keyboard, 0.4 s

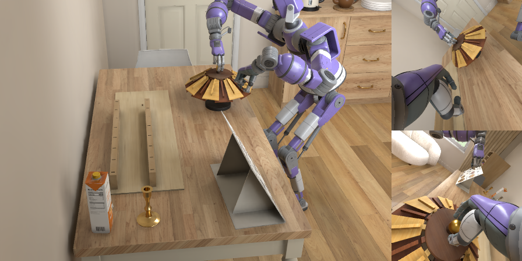R 129 921 2252, 0 100 1, 11 0 -99, 44, tips 15 17 124, 23 76 125, 6 77 125, -10 40 66. L 207 874 1859, -36 92 -16, 41 0 -91, 10, tips 17 -29 106, 18 -65 108, 6 -44 74, -10 -41 65. Base. Camera 1147, 0 50 86, 100 -1 0

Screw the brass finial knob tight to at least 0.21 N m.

R> d24 r73 w2 q14 x1 middle 1 -1 0 L> x1
